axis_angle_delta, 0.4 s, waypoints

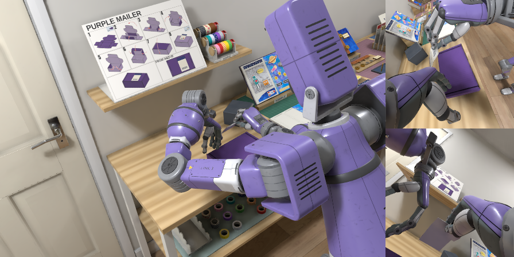R 508 -22 996, 83 5 -55, 55 3 84, 0, tips 15 43 124, 21 53 125, 4 54 125, -12 48 120. L 506 116 940, -19 33 -92, -29 88 38, 60, tips 15 -9 125, 21 -84 125, 4 -84 125, -12 -85 122. Base. Camera -370 638 1736, 73 -38 -56, -53 -84 -12

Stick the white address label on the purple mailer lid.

right position: -2.0 -0.1 -1.7; rotation: 0.47 -0.20 0.86 0.2; thumb: 0.2 1.6 -0.7; index: -0.1 -1.0 -0.4; middle: 0.0 -0.5 -0.2; ring: 0.0 0.0 0.0
left position: 0.0 -0.3 -0.3; rotation: -0.55 -0.70 -0.45 0.2; gripper: 6.0; thumb: 0.0 0.0 0.0; index: 0.0 0.0 0.0; middle: 0.0 0.0 0.0; ring: 0.0 0.1 0.0
base: 0.0 0.0 0.0
